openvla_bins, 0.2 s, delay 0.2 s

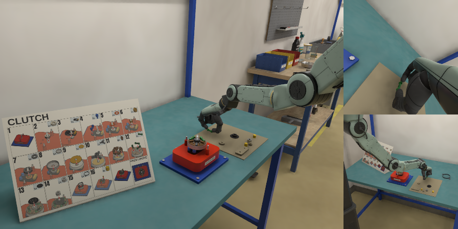R 186 76 1272, 6 86 50, -68 -33 65, 14, tips 23 33 129, 23 78 131, 8 53 77, -13 50 70. Base. Camera 587, 3 -92 -39

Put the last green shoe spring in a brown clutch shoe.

119 122 98 128 113 124 0 128 128 128 128 128 128 128 128 128 128 128 128 128 128 128
